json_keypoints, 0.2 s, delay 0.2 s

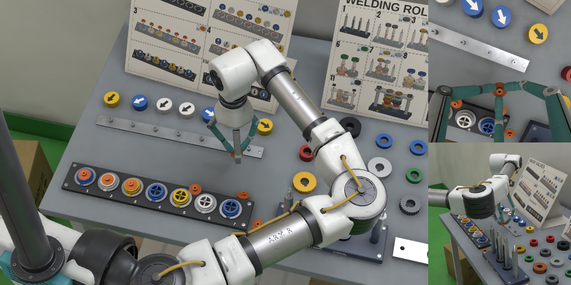R 512 -144 73, 1 -2 -100, 0 -100 2, 17, tips 0 -14 197, 13 7 198, -14 7 198. Base. Camera -313 -524 1468, 49 26 -83, 41 -91 -4
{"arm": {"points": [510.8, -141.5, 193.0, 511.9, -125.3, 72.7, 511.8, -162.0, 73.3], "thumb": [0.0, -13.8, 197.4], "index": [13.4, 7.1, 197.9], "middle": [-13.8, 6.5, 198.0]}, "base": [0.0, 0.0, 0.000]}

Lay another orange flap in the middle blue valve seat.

{"arm": {"points": [412.7, -45.0, 191.8, 412.7, -35.0, 71.7, 412.6, -56.9, 71.9], "thumb": [0.0, -7.6, 195.4], "index": [2.9, 1.4, 194.3], "middle": [-2.8, 1.5, 194.3]}, "base": [-0.1, 0.0, 0.000]}
